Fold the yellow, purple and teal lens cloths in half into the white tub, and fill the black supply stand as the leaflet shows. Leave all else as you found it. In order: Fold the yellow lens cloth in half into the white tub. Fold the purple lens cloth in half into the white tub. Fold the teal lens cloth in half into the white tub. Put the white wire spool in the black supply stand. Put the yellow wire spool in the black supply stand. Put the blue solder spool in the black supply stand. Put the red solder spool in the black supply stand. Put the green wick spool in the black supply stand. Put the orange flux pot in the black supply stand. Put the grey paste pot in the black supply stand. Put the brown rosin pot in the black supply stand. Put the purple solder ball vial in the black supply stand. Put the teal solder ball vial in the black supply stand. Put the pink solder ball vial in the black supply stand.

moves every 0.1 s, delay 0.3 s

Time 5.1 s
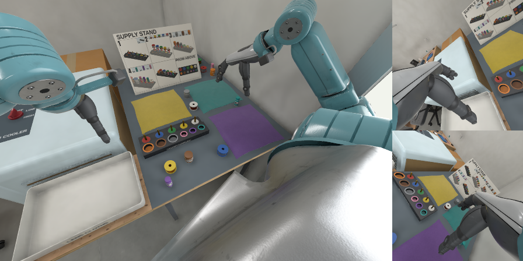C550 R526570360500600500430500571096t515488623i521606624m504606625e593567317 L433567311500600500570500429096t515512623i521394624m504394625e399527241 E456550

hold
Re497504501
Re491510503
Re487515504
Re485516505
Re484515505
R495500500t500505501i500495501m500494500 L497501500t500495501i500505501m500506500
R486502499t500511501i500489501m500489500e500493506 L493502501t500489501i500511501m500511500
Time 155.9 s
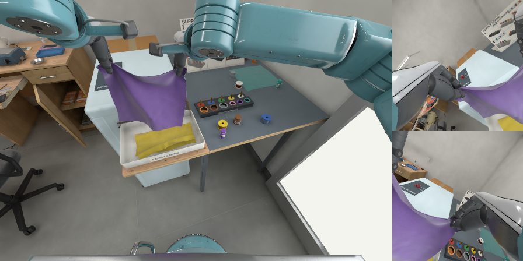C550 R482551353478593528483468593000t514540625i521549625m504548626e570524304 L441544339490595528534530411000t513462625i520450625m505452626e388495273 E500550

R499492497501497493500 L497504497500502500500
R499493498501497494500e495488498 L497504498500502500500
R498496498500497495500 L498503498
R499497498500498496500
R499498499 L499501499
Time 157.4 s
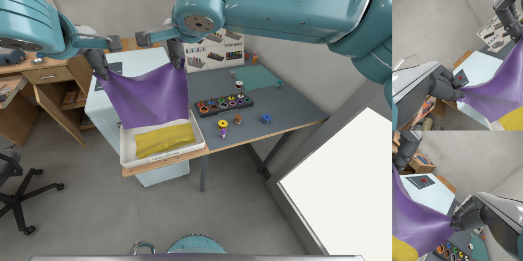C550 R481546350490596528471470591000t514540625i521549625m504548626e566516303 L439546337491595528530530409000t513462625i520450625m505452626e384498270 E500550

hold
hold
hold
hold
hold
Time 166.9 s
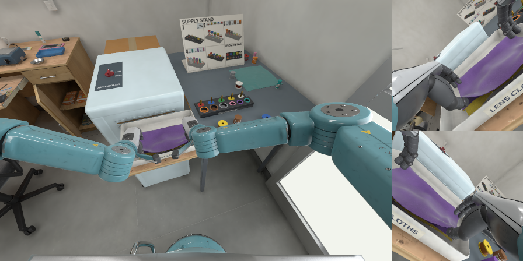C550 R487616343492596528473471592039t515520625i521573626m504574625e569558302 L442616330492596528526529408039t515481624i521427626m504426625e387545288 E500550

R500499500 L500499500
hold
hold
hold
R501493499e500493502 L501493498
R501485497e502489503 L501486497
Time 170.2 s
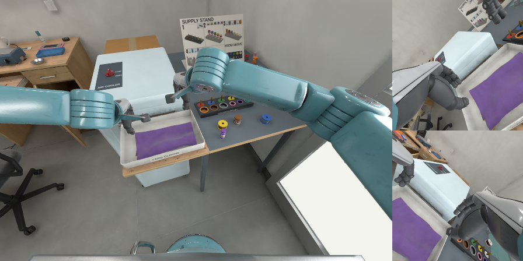C550 R485576352488598518462479590038t515520625i521574626m504574625e569554304 L441591334496599511530512405039t515481624i521427626m504426625e382529283 E500550

R545491520502504500500e504531487
R553498520500505500500e504530485
R559505517499507499500e505529484
R562512513498508497500e505527483
R563517509497508497500e504525483
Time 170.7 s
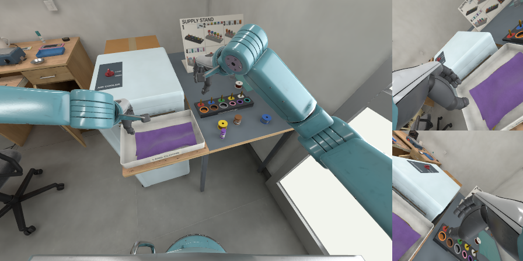C550 R509571363487597521468476591038t515520625i521574626m504574625e571570297 L441591334496599511530512405039t515481624i521427626m504426625e382529283 E500550

R562519505496508497500e504522483
R558522500495507496500e504520484
R552522497495506496500e504516485
R544520495496505497500e503514487
R535516494496504497500e502510490
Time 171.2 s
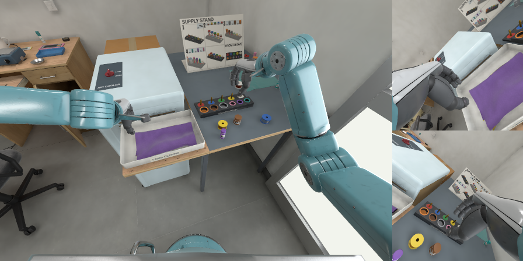C550 R539579366493598516478483596038t515520625i521574626m504574625e574583288 L441591334496599511530512405039t515481624i521427626m504426625e382529283 E500550

R525513494497503498500e502507493
R515507497498502498500e501504496
R506503498
R501500500
R500500500
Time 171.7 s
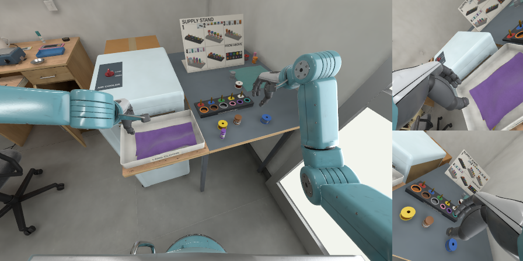C550 R556587363498599510484490598038t515520625i521574626m504574625e575589283 L441591333496599511530512405039t515481624i521427626m504426625e382529283 E500550

hold
Lt500501500i500498500m500498500
L508499502
L520499504500501499500
L534498508500502499500
L544498510500503500500e537496528
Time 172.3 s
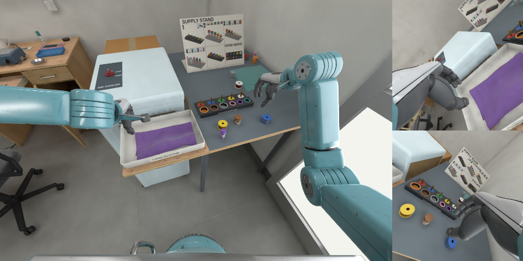C550 R556587363499600510484490598038t515520625i521574626m504574625e575588283 L443591334496599511530512405041t515481624i521425626m504425625e383529284 E500550

L549497511499503500500e542495528
L550497512500503500500e544497525
L551498511500503500500e545500522
L551497511500504500500e544501518
L550497511500504500500e543500514
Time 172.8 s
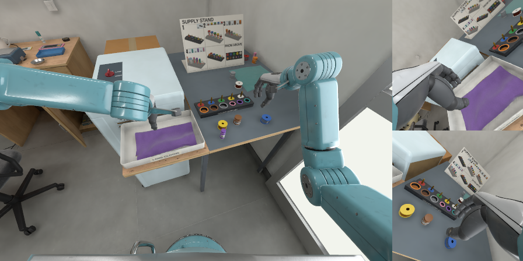C550 R556588363499600510484490598038t515520625i521574626m504574625e575589283 L467590340497599511525511404042t515481624i521425626m504425625e402528298 E500550

L550497512500504499500e544501511
L551497512500503499500e544501508
L550497511500503499500
L544497509500503500500
L535498508500503500500
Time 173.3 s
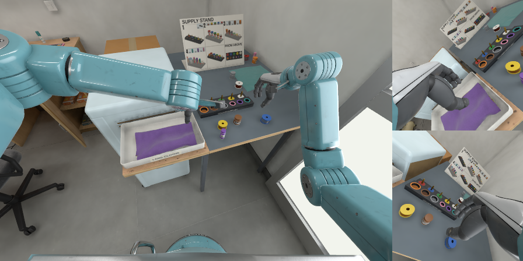C550 R556587363499600510484490598038t515520625i521574626m504574625e575589283 L494588346498599510519510402042t515481624i521425626m504425625e426528305 E500550

L526498506
L518499504501501499500
L510500502
hold
L500500501
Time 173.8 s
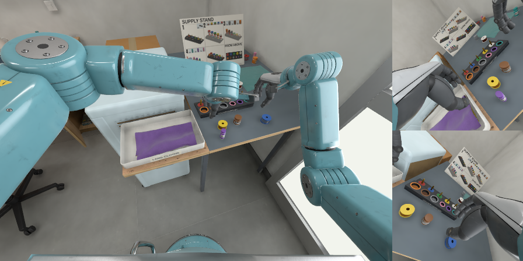C550 R556587363499600510484490598038t515520625i521574626m504574625e575588283 L509587349498600510516510402042t515481624i521425626m504425625e443530306 E500550

hold
hold
B503498500
B510493500
B519487500
B527482501
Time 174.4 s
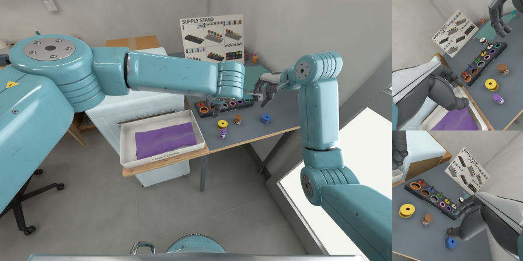C550 R556587363499599510484490598038t515520625i521574626m504574625e575589283 L510587350499599510516510402042t515481624i521425626m504425625e444530306 E500550

B534477501
B540473501
B545469501
B549466501
B552464501
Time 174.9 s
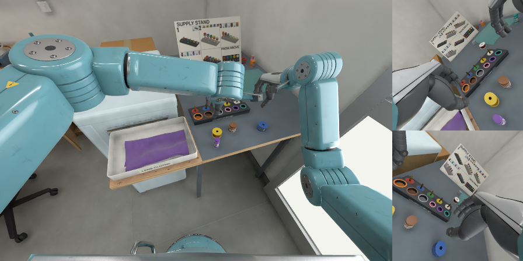C550 R556587363499599510484490598038t515520625i521574626m504574625e574589280 L510587350499599510516510402042t515481624i521425626m504425625e442530303 E500550

B554463501
B554463501
B554463501
B552464501
B549467501
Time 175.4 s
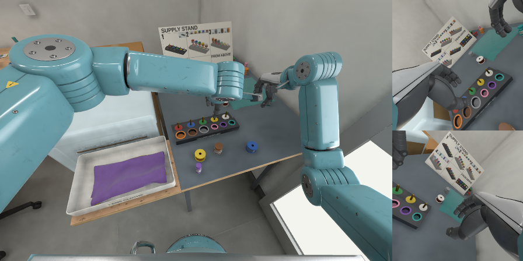C550 R556588363499600510484490598038t515520625i521574626m504574625e573588279 L510587350499599510516510402042t515481624i521425626m504425625e441530303 E500550

B544470501
B539473501
B532478501
B525483501
B518488500
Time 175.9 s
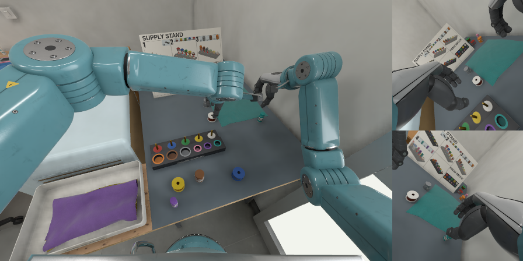C550 R556588363499600510484490598038t515520625i521574626m504574625e575588282 L510587350499599510516510402042t515481624i521425626m504425625e443530305 E500550

B510493500
hold
hold
hold
hold
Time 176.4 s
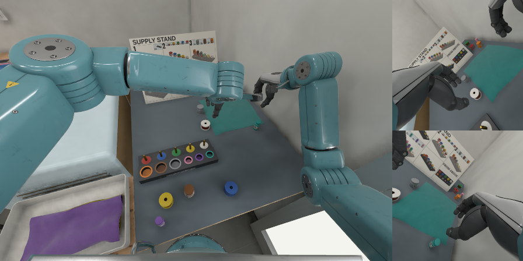C550 R556588363499600510484490598038t515520625i521574626m504574625e575588283 L510587350499599510516510402042t515481624i521425626m504425625e443530306 E500550

hold
hold
hold
R504503503499500500500t500498500i500502500m500501500 L504503503499500500500
R508507506498500500500 L508507506498500500500e506511499
R512511509497500500500 L512511508497501500500e511519499
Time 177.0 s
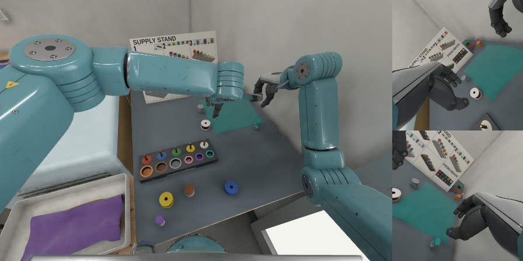C550 R556587363499600510484490598038t515520625i521574626m504574625e575589283 L510587350499599510516510402042t515481624i521425626m504425625e443530306 E500550

R513514510497501500500 L514514510497501499500e513523498
R514517511497501499500 L514517511497500499500e516524497
R514518510498500499500 L513519510497500499500e517523496
R513520508498500500500 L512520508e516522495
R511521507498501500500 L511521507499500500500e516518494
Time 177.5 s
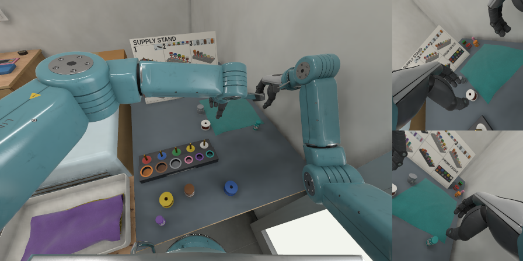C550 R561593367499600505485495599042t515519625i521575626m504575625e577587284 L515593353499600505515505401042t515481624i521425626m504425625e450540305 E500550

R508523506 L509523505499500500500
R507523505499500499500 L507523504499500500500
R505520503 L505519503
R503516502 L503516502
R501512501 L502512501
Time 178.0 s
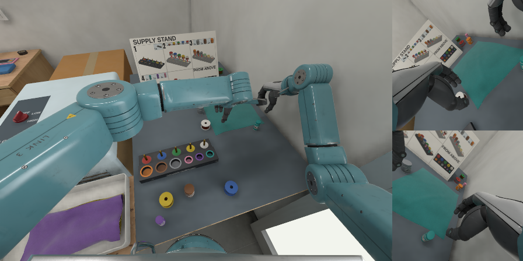C550 R567604371500600501485498599042t515519625i521575626m504575625e578587283 L521604357499600501515501401042t515481624i521425626m504425625e458549302 E500550

R501509500 L501509501
hold
hold
R500500500 L500500499
hold
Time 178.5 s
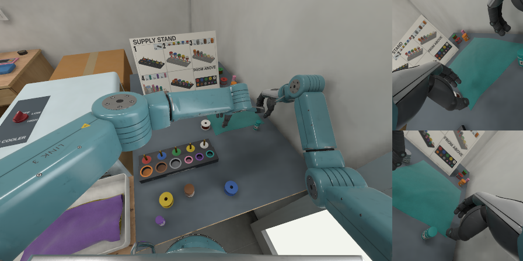C550 R569611372500600501485499599042t515519625i521575626m504575625e578589281 L522611358499600501516501401042t515481624i521425626m504425625e461552300 E500550

L500501500
R500503500 L500504500
R500507500 L501507500
R500512500 L500511500e502511496
R500514500 L500514500
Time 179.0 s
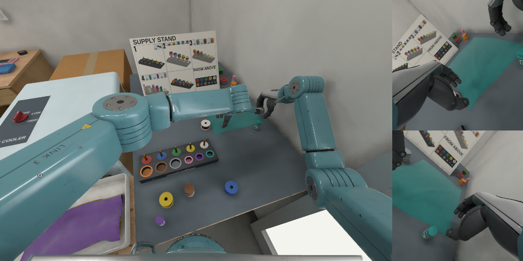C550 R569611372500600501485499599042t515519625i521575626m504575625e578589281 L522611358500600501515501401042t515481624i521425626m504425625e461552300 E500550

R500515500 L500515500
R500515500 L500515500
R500516500 L499516500
R500515500 L500515500
R500512500 L500512500
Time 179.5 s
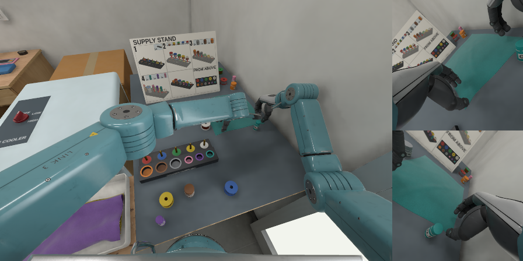C550 R569619372500600501485499599042t515519625i521575626m504575625e577591279 L522619358500600501516501401042t515481624i521425626m504425625e462557298 E500550

R500509500 L500509500
R500506500 L500506500
R500505500 L500505500
hold
L500504500499500500500
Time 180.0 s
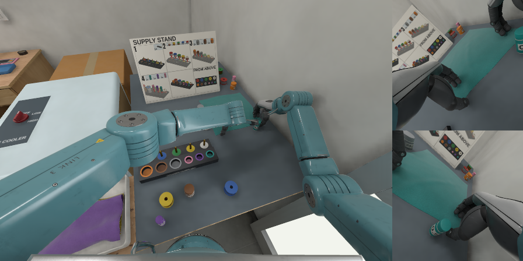C550 R569624372500600502485499599042t515518625i521575626m504575625e577592278 L522624358500600502515502401042t515481624i521425626m504425625e464560297 E500550

hold
Lm500501500
Rt500503500i500496500m500498501 Lt500498500i500503500m500503500
Rt500509500i500490500m500492500 Lt500492500i500509500m500508500
Rt500513500i500488500m500488500 Lt500488500i500513500m500512500
Rt501508499i500495499m500497499 Li500507500
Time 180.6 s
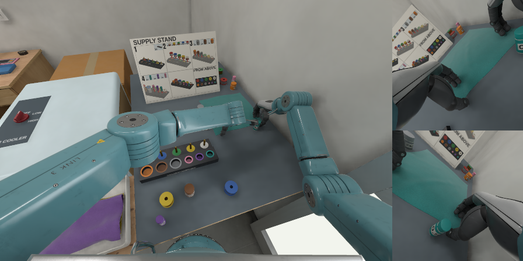C550 R569624372500600501485499599041t515518624i521575626m504575625e577592278 L522624358500600501515501401042t515481624i521425626m504425625e464560297 E500550

Rt502519496i500489497m500495499 Lt501497499i500507498m500501499
Rt503529491i499485495m500493497 Lt501488497i500516496m500504498
Rt503531490i499484495m500491497 Lt502480493i499522494m500507497
Rt502520493 Lt502477492i499523494m500509498
Rm500495499
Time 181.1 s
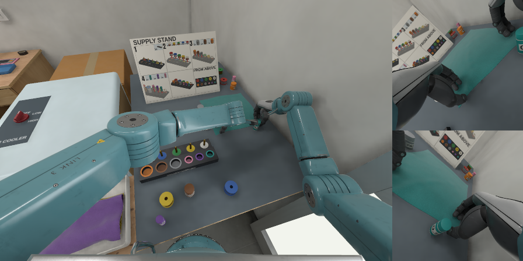C550 R569625372500600501485499599005t516540621i521556623m504564624e577592278 L522624359500600502516502401019t515467623i521432625m504436624e464560297 E500550

Rt501511496 Lt501491497m500504499
Rt501509497i500493498 Lt501494498i500508498m500501500
Rt500505499i500495499m500500501 Lt500497500i500507499m500500501
Rt500501500i500497500 Lt500501501i500505499
Rt499499501i500498500m500501501 Lt499503502i500503500m500499502
Rt499497502i500500501m500501502 Lt499504502i500502500
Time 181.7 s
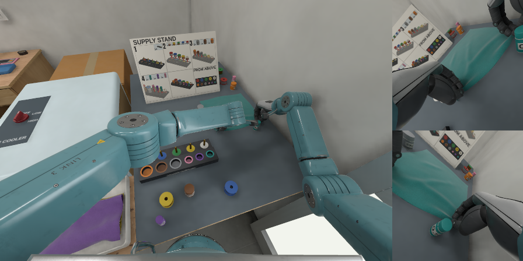C550 R569625372500600502485498599000t517542621i521556623m504558623e577592278 L522625358500600501515501401000t516456620i521443624m504444623e464561297 E500550

Rt499498501m500501501
Rt500506499i500495499m500498500 Lt501494498i500507498m500503499
Rt501514495i500490497m500496499 Lt502486495i500511496m500505498
Ri500490496
Rt501515494i499490496m500496499 Li499511496
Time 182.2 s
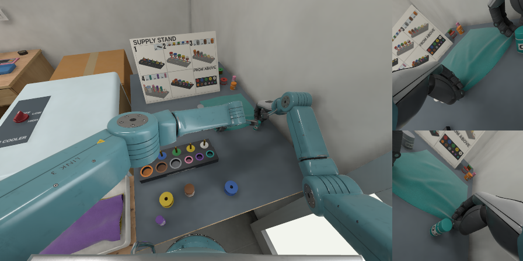C550 R569625372500600502485498599002t516539622i521556624m504558624e577592278 L522625358500600501515502401002t516460622i521443624m504443624e464561297 E500550

Ri499489496m500497499 Lt501487495m500503499
Li499512496
Rm500497499
Rt502515494 Lm500503499
Lt501486494i499512495
Rm501497499
Ri499489496
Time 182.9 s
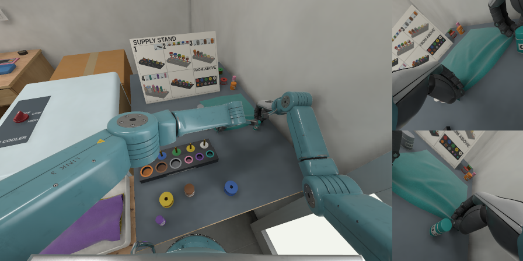C550 R569625372500600502485498599000t515541622i521555625m505554624e577592278 L522625359500600502516502401000t516458622i521445625m504448623e464561297 E500550

L501503499
R500500500 L501501499
R500497500i499488495m500497499 L501497499
R500492501t502515494 L501492500i499512495
R500488501 L500488502
R499486501t503515494m500496498 L501487501
R499487502 L500486502
R499487502 L501487503
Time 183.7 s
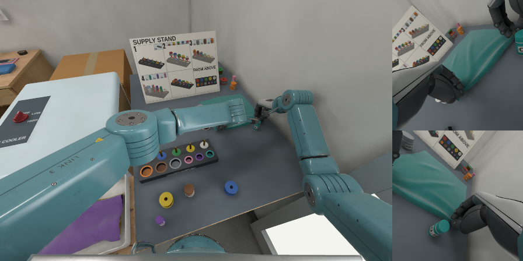C550 R568622372500600501485499599000t514542622i522554624m505554624e577591279 L523622358500600501515501401000t515458622i521445625m504448623e464559297 E500550

R499487502 L501488503
R499487502 L501487503
R499488503 L501487504
R499490502 L501490503
R499492502 L501492502i500513495
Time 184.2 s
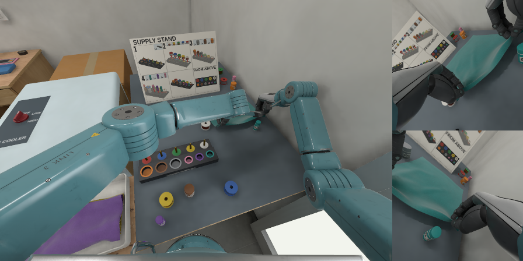C550 R568614373500600501485499599000t514543622i522554625m504554624e577589281 L523614360500600501515501401000t515457622i520445625m504448623e463556298 E500550

R500495501 L500495502
Lm501503499
Lt501486495
hold
hold
